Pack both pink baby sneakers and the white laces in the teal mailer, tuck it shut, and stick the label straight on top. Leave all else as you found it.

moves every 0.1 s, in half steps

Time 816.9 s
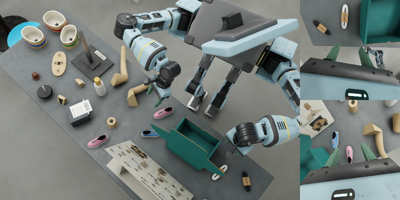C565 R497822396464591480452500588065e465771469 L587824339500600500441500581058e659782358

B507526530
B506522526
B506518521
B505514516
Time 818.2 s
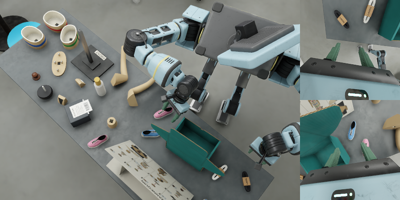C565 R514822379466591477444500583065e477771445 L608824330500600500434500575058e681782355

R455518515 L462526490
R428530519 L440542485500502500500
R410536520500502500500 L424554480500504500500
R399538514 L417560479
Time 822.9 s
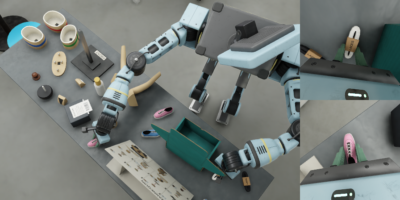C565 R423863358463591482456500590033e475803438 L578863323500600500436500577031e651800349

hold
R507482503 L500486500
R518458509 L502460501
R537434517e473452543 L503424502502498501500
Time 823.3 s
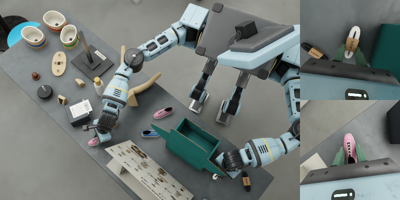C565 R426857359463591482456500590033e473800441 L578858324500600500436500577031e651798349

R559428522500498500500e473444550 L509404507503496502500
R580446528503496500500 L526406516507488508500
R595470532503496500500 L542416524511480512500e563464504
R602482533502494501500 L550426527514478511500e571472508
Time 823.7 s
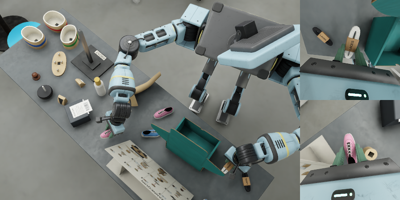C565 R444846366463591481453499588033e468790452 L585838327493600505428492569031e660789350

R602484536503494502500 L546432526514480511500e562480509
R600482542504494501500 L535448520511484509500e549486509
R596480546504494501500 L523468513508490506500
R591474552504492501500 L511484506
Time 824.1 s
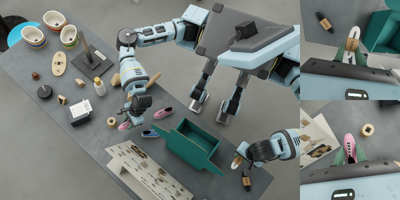C565 R466842375462591481449496586033e465787459 L592828331486598511423483561031e671786352

R587470557504492501500
R586468559504492501500e498476522
R586466559504492501500e502474514 L500500500500498500500
R589466548506492502500e507472498 L500500500
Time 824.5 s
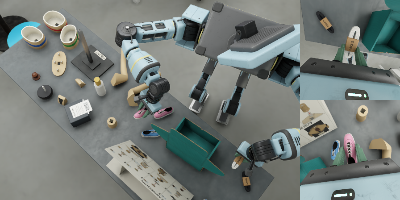C565 R485834388462590481443493582033e465782464 L592827332486598511422482560031e672786352

R595466532506490502500e516468477 L500500500500500500500
R600472506506488502500e530468447
R602476479505488504500e544466423
R597482455505488504500
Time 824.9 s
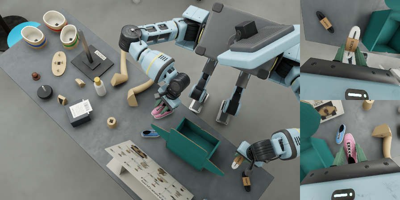C565 R506829388460590481437488576033e471775454 L592827332486598511422483560031e672786352

R590488439506488502500
R582494430506488502500
R576496425505490504500
R574498423503490502500e574496423
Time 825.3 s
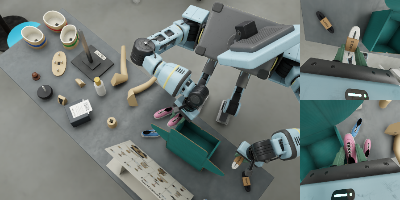C565 R524827372460590483431483571033e485772434 L592828331487598511422483560031e672786352

R570504425503490502500e574498433
R553528443500492503500
R534554461500494503500
R515574478
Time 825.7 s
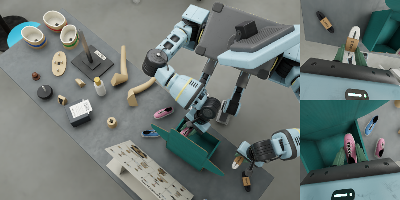C565 R535835361459589482428480567033e498775422 L592828331486598511422483560031e672786352

R502582491
R497580498
R497574500
R498560499
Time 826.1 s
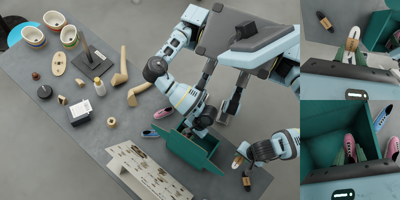C565 R534853361459589482428481567033e498784418 L592828332486598511422483560031e672786352

R498548499
R500538500
R500532500
R500518500
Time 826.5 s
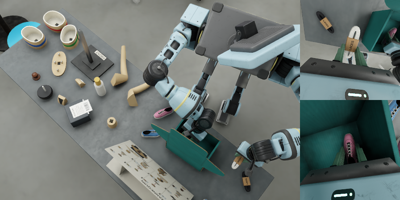C565 R534861360459589482428481567033e499789417 L592828332486598511422482560031e672786352

hold
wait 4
R502498501
hold
hold
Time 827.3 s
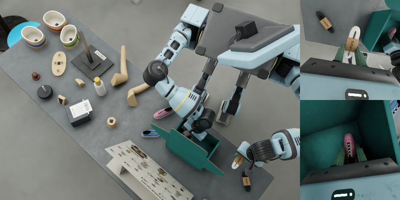C565 R534861360459589481428481567033e499790417 L592828332486598511422482560031e672786352

hold
R500500500500500500513
hold
hold
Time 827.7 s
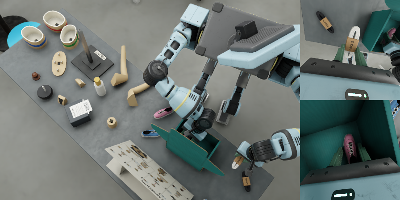C565 R534861360459589481428481567046e499790417 L592828332486598511422482560031e672786352

hold
R499490502
R499470502
R502444501e499464507 L491500505498500499500
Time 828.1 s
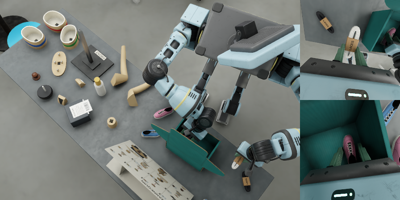C565 R534856361459589482428481566046e498788418 L592828332486598511422483560031e672786352

R502420501e498452512 L473502514
R500406503e499450514 L450502527497500495500
R498402506e498446519 L428502539495500493500
R489412517501504496518 L414502547493500492500
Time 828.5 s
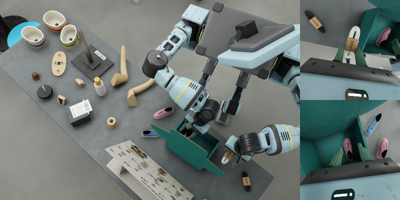C565 R534836362460590481428481567046e498777421 L580828339490599508422487561031e662784351

R474432533502510488500 L413502548493500492500
R458454549501514483500 L410498548493500492500e407484507
R446480564503520477500e464496532 L412502550495500493500e406482515
R443506575504524473500e420520574 L413506548494500495500e407486517
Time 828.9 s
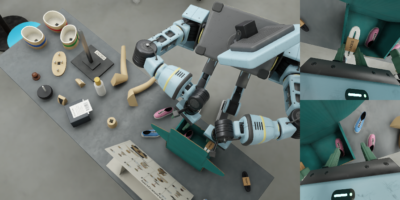C565 R525828373471595488435489575064e487772432 L560829349496600503421495561031e642781353

R446528580502524471500e417536582 L418512545494500495500e408496522
R450542578505526471500 L433526536495500493500e424504521
R458552574508528471500 L460554522
R465556567510526475500 L478574508498500499500
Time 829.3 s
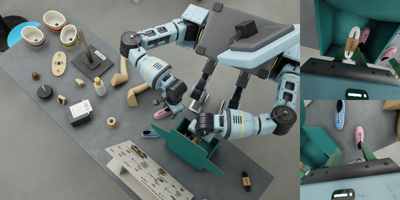C565 R514837391491599496450499587064e471781450 L548837356500600500421500561031e626782357

R472556554509522479500 L492580501
R480550538505516484500 L498578499
R488540521503508493500 L500572497e498532496
R497526507 L500562497
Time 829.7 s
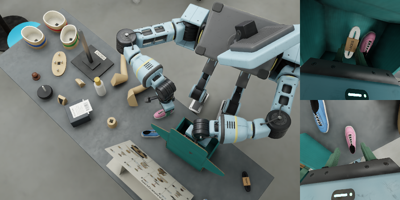C565 R510847398500600500459500591064e465789460 L547854356500600500421500561031e624791356

R499512502 L501550498
L501540498
L500534500
L500524500
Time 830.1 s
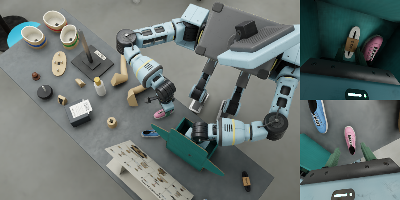C565 R510848398500600500459500591064e464790460 L547862356500600500421500561031e624796356

L500510500
hold
hold
R496518502498506499500 L500502500500500500513
R493538505498510499500 L500498500
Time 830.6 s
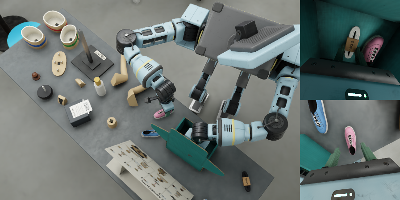C565 R510849398500600500461500592064e464791460 L547863356500600500421500561031e624797356

R496550505e496514505 L502480501
R499550502500502500500 L502456501
R500544500 L500428500
R499536502500502500460 L499408502e503448505
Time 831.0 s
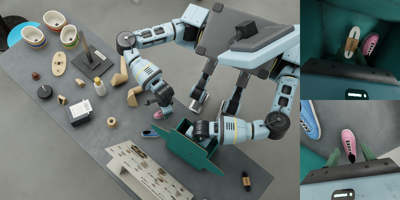C565 R509860398500600500463500593064e464794460 L547854356500600500421500561037e624793356

R500518500 L502398501e502444507
R502506501500500500500 L506396499502504501492e511450506
L514402486504518511500e532460495
L524410470505534519500e553470488
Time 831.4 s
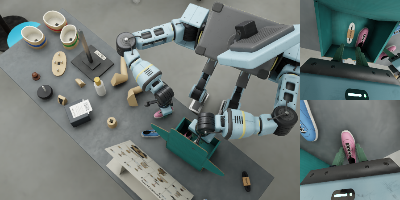C565 R509862399500600500464501593034e464795460 L548831355496600501425497566036e628781356

L538426456506548528500
L542436447507558533500
L546442439504562537500
L544440435501562537500
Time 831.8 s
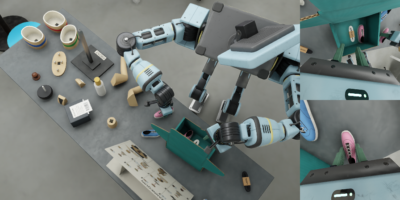C565 R510862399500600500464501593033e464795460 L557816344475596511461479590036e645782352

L541440433498558537500
L535442431496556540500
L529446426493554541500e511506499
L522454425490550541500e490502500
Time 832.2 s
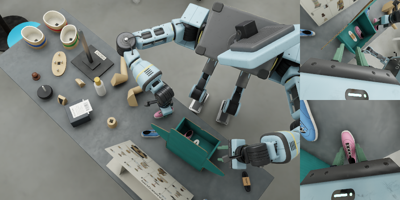C565 R510862399500600500464500593033e464795460 L565803328455586525509477597036e651785350

L504476434489546540500e475508503
L488504447488538534500
L482520465491526524500
L481522482493516515500
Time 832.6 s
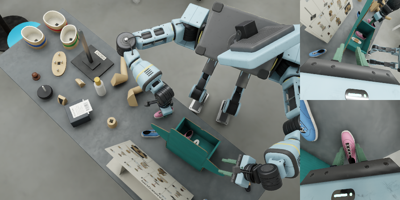C565 R509862399500600500464500593033e464795460 L564801316443575535541489591036e644788351

L489514494497506507500
L496504499
hold
hold
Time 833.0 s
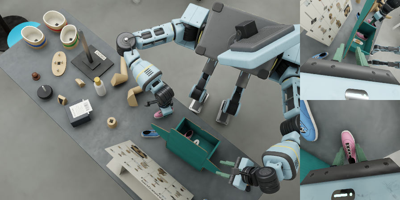C565 R510862399500600500464500593033e464795460 L562803316442573535544492590036e643789351

R500478500
R501452498
R505426494500498500500
R514412486498496499500
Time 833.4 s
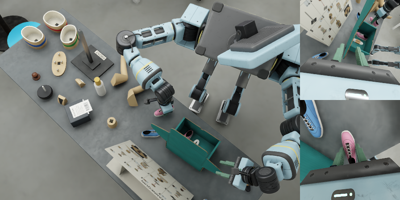C565 R510853398500600499463501593033e464792461 L562803316442573535544492590036e643789351

R530410473498492496500e517456470
R544416458498488496500
R552426447497484498500
R556436440495482496500
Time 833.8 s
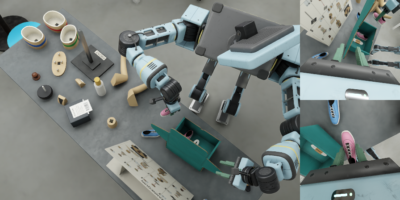C565 R519834389503600498455503589033e469783452 L562803316442573535544492590036e643789351

R559450432495482493500
R563464425494480495500e549480432
R565482419494480495500e555490428
R563494415492478494500e557498433
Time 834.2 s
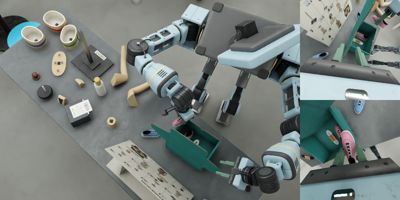C565 R532826373507600495443508582033e480779436 L562803316442573535544492590036e643789351

R563502415491476495500
R563504415489474494500
R563504418489472494500
R557514428489474494500
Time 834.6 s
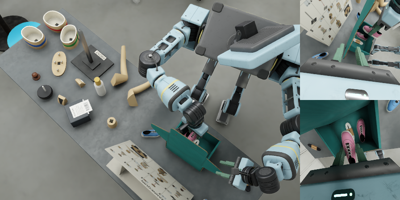C565 R547826355514599491428516568033e494781422 L562803316442573535544492590036e643789351

R541538446491482495500
R522562466494488498500
R505578484
R498582493
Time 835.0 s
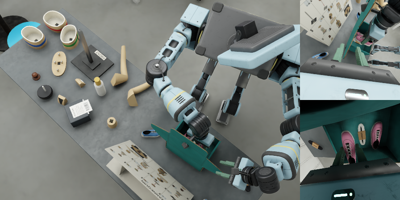C565 R553838346517598488422521559033e500789417 L562803316442573535544492590036e643789351

R497578498
R498568499
R498556499
R498546499e500516500
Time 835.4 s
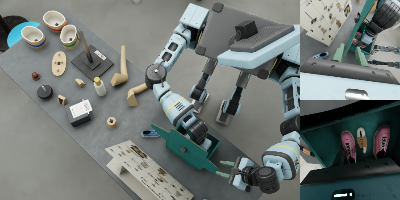C565 R552854346517598488422521559033e499797416 L562803316442573535544492590036e643789351

R498538499
R500530500
R500518500
hold
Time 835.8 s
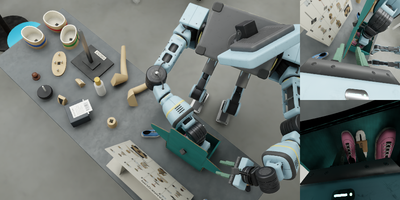C565 R552859346517598488422521560033e499799416 L563803316442573535544492590036e643789351

hold
hold
R500500500
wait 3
R498502499500500500513
hold
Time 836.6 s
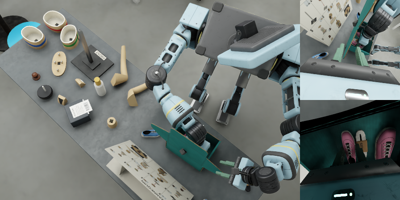C565 R552859346517598488422521560038e499799416 L563803316442573535544492590036e643789351

R500502500
hold
R500498503
R500482503
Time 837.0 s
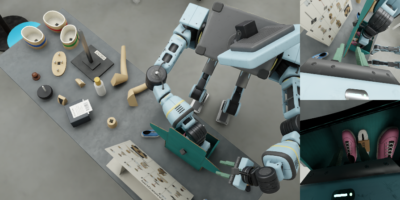C565 R552859346517598488422520560046e499799416 L562803316442573535544492590036e643789351

R500454503
R503424505
R502406507500502500500
R500400510500504497500
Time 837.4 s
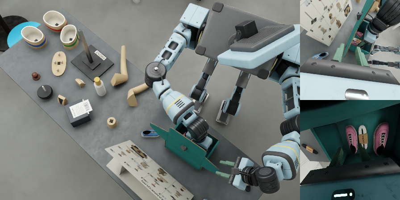C565 R553844347517598488423521560046e499792417 L562803316442573535544492590036e643789351

R488408518501514493490
R470420535503530487500
R453434549505544478500e434472557
R441448558506554474500
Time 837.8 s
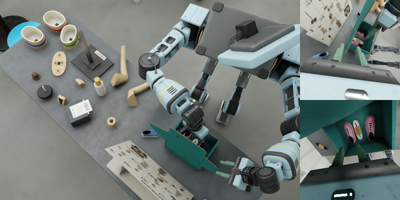C565 R547826354524596485439527575036e489784425 L563803316442573535544492590036e643789351

R435458558505558471500
R434464560508560471500
R434460557508560471500
R429458553508562471500
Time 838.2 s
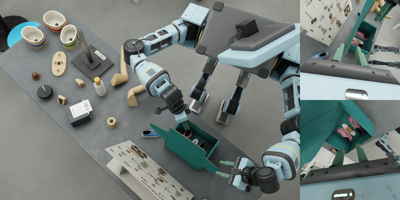C565 R532817367535591476485531594036e473784444 L562803316442573535544492590036e643788351

R425456545508562468500e452500595 Le498500499
R420456536509562466500e462502590
R418458519512562463500e474504571
R417462495514558460500
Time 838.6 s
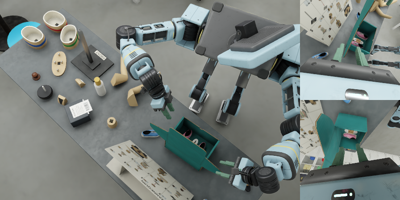C565 R514807375543582463538521590036e464785464 L562803316442573535544492590036e643789351

R425470468516554461500
R447488448515546466500
R471500441511536470500
R490506451508524481500
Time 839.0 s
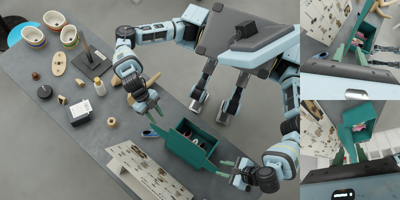C565 R502803365550574455570497572036e464786462 L562803316442573535544492590036e643789351

R499506469503514490500
R501504486
hold
hold
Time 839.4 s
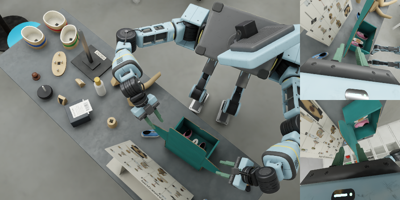C565 R502804361550573453574492567036e465787460 L562803316442573535544492590036e643789351

R512514492505500497500 L491508505501502498500
R521528483511500493500 L482518513505502497500
R522532482511498493500 L473526517508502496500
R518526487508498493500 L472526519508504496500
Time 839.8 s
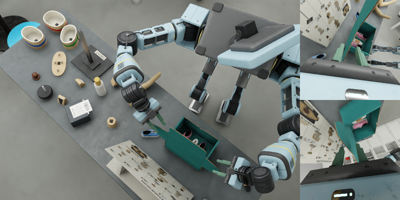C565 R506809358553573458573485567036e466788455 L559806318444573538545488589036e640790351

R511514493 L476522517507504495500
R504504498502502501470 L483516512504500495471
R503500502505512507500e500480510 L494508508498488493500
R505500507508522512500 L504502508492476488500
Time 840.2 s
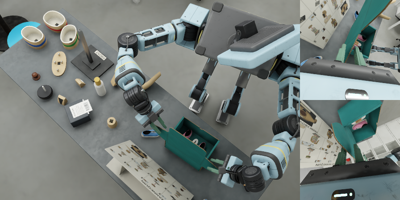C565 R507811357552575459575483564016e467787454 L555810321446575539542484589019e637792352

R508498512514532521500 L511498509485466480500
R512500514520542526500 L510500513481458472497
R513502513526550526500 L509500515482450468500
R516502512529556521500 L509502517486444466504
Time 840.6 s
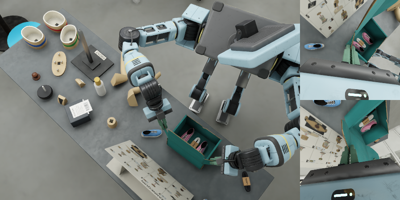C565 R510811360524588459593491536004e470777454 L557810324453587513510491599003e648788350

R518502509530564514500 L507502521495438465500e494450508
R519502508527570508500e539464457 L502502522499430469497
R523502506520576503500e537480453 L497500526503426477497
R527504504514578501500e535492453 L496500527504424485500
